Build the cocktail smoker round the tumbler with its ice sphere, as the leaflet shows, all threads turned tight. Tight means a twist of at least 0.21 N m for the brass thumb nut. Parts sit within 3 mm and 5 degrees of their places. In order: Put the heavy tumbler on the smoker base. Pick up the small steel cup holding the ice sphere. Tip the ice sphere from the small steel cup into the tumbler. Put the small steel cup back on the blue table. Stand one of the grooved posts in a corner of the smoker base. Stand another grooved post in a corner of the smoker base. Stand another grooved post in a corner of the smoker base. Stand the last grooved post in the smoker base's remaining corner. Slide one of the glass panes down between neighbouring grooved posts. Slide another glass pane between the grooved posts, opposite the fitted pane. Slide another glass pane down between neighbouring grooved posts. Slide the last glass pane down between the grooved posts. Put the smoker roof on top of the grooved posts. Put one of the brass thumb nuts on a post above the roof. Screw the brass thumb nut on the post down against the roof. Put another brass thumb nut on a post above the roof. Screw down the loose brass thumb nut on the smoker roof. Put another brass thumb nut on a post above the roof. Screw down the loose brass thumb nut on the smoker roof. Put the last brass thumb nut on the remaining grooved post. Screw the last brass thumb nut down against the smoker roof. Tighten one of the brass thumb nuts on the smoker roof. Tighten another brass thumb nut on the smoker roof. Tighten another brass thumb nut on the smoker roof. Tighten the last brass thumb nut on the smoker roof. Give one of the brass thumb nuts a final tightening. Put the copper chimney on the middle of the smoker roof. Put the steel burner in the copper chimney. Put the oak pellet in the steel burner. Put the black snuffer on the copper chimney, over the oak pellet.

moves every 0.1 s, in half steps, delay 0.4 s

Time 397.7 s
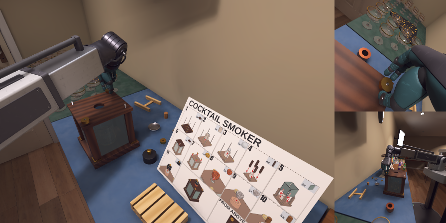C535 R437596433500600500438500579027t515526622i524567623m506568623r491531578l482532570e445548391

R503500500500524500500t501509497i499496499m500497499l502499496
R503500500500544500500t501509497m500498499r500499496l502499496
R502500501500552500500t501510497i499495499m500497499r500499496l502500496
R500500500500554500500r500499496l501499496
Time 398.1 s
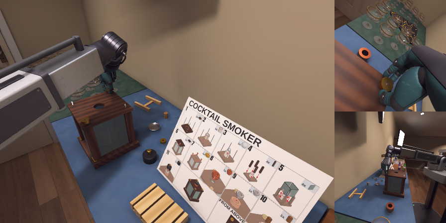C535 R437596433500600500440500580022t515528622i524565623m506565622r491531577l482532569e445548391

R502500501502554501500t502512496i499494498r500499496l501499496
R502500501503554500500t503514495i499494498m500496498r500499496l500499496
R502498501501556498500t503516495i499493498m500495498r500499496
R502498501500556500500r500499496l500500498
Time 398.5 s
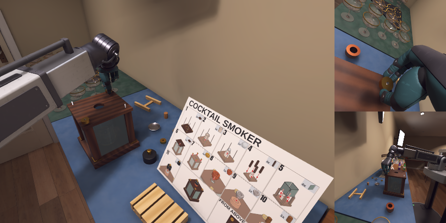C535 R437596433500600499472501596021t514528621i524564623m506564622r492530573l484531563e438548385

R502498501500554500500t503517495i499492499m500494498r500499496l500501498
R503498500500554500500r500500496
R502498501500554500500t504516495l500501499
R502500501500556500500
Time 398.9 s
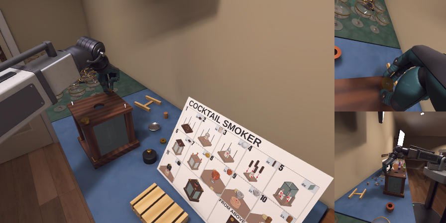C535 R437597433500600500513500599020t514529621i524564622m506564622r492529569l484530559e428549381

R503500500500556497500i498492498m499493498r500500497
R503498500498554499500
R503498500500556500500
R503500500500554500500
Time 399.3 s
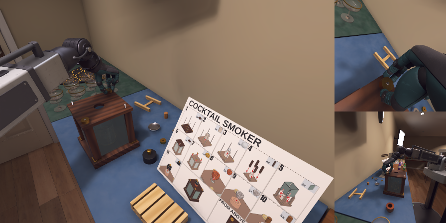C535 R437597432499600500551500586020t514529621i524564623m506564622r492528566l483531557e419549383

R503500500498554499500
R503498500498554499500
R503498500500556500500
R503498500499556502500
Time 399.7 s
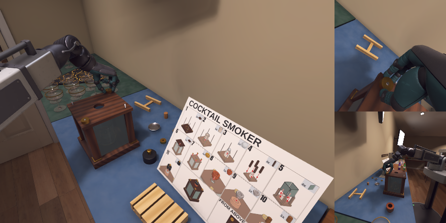C535 R437597432500600501581500558020t515529621i523564623m505564622r492528565l483531557e411549388

R503498500499554502500
R503500500499554502500
R501498498497556500500
R501498498497556500500
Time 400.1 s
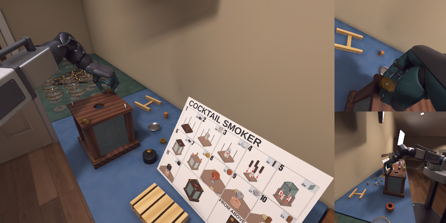C535 R437596432500600501598500521020t515529622i523564623m505564622r492528565l483531557e407549398

R501498498499554502500t503513496i499492498m500496498
R501498498499554502500t502510497i499494498m500497498
R501498498499554502500
R501498498500550500500
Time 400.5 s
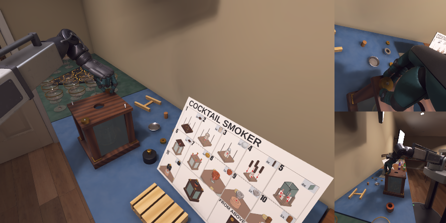C535 R437597432500600500598500480020t515529622i523565623m505564622r492528565l483531557e405548409

R503498500500532500500i499493499
hold
R502498497
Rt503511497i498493498
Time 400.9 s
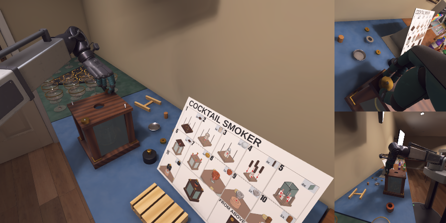C535 R437597432500600501582500443020t515529622i524565623m505564622r492528565l483531557e408548420

Rt502509497i499494498
R503498500499494502500t501503499i500498500m500499500r500500499
R503498500500482500500t499500500i500501500m500501500r500500499l500500499
R503498500500448500500t500499500r499500500l500500499
R503500500500412500500i500501500m500502500r499500500l500500501
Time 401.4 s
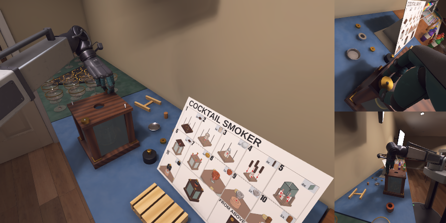C535 R437597432500600500579500439020t515529622i524565623m505564621r492528565l483531557e409548421

R503500500500394500500t500499500i500501500r500500501l500500501
R503500500500390500500t500498500i500503500m500503500r501500500
R503500500501390498500t500496500i500504500m500504500
R503500500503392500500i500504500m500503500l500500501
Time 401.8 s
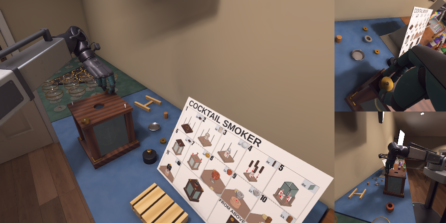C535 R437597432499600500593500463024t515527622i524566623m505565622r492528565l483531556e406548412

R502500501502392501500i500503500m500502501r500500503l500500506
R503500502502392501500m501502501r499502507l500500509
R503500502502392501500r499502507l500501510
R503500500502392501500m501502500r499501505l500501505
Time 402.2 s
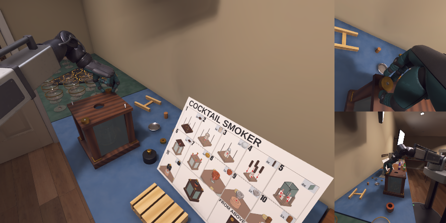C535 R437597432500600499591501542030t515524622i524569623m505569622r492528565l483531556e410549391

R503500500502392501500m500501500r500501503l500502504
R504500501502390501500r500501503l500501502
R503500502502390501500r500501503l500501502
R503500502502398504500r500501503l500500502
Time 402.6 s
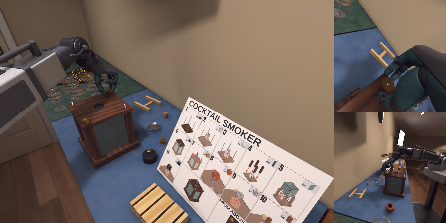C535 R437597433500600498533502594033t515523622i524572623m506571623r492530573l482531565e425549382

R504498501502436504500l500500503
R503498500500476503500l500500503
R501500498499496502500
hold
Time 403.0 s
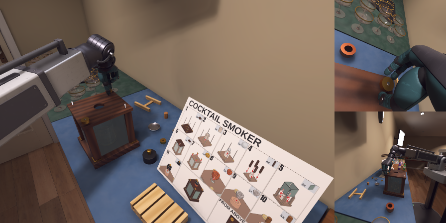C535 R437597433502600499455501589034t515523622i524572623m506572623r492531576l482533568e443548389

Rt500502500i500498500m500499500
Rt500505500i500495500m500496500
Ri500495500
Rt500504500i500494500m500496500
